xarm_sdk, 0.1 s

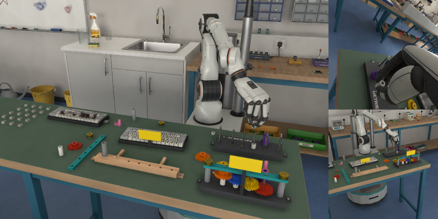R 408 256 957, 3 4 -100, 58 81 5, 6, tips 21 50 176, 34 78 178, 9 77 178, -14 58 83, -31 58 75. Base. Camera 1560 249 1513, -86 -30 -41, -32 95 0
arm.set_servo_cartesian([408.2, 256.5, 957.2, 177.1, -0.2, 144.2])
arm.set_gripper_position(36)
arm.move_thumb(21.2, 50.5, 176.3)
arm.move_index(34.2, 77.6, 178.4)
arm.move_middle(8.6, 77.4, 177.7)
arm.move_ring(-14.1, 57.8, 83.1)
arm.move_little(-30.6, 58.1, 75.5)
base.move(0.0, 0.0, 0.0)

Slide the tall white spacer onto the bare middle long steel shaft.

arm.set_servo_cartesian([439.6, 240.8, 987.7, 177.5, 0.1, 137.7])
arm.set_gripper_position(0)
arm.move_thumb(22.2, 61.3, 173.4)
arm.move_index(32.9, 72.1, 176.6)
arm.move_middle(8.9, 72.9, 175.9)
arm.move_ring(-13.7, 58.8, 80.4)
arm.move_little(-30.6, 59.1, 72.5)
base.move(-0.1, -0.2, 0.0)
